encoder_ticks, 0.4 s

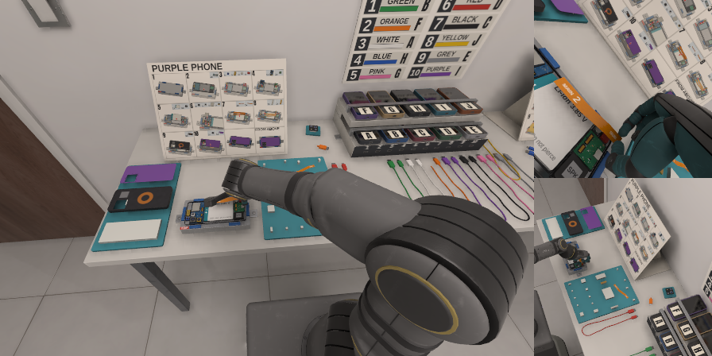R joints -68 -3 -33 125 -43 34 61, 414 180 42, 0 -6 -100, 100 6 0, 3, tips 14 27 90, 15 47 92, 6 37 59. Torso joints 385. Base. Head -5 48. Camera 18 152 556, 67 -6 -74, -9 -100 0
1272,2013,1671,3470,1561,2431,2746,3,14,27,90,15,47,92,6,37,59,385,0,0,2048,1992,2594

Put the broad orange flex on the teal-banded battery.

1256,2042,1704,3475,1544,2433,2816,0,14,28,90,15,45,91,5,37,59,385,0,0,2048,1990,2594
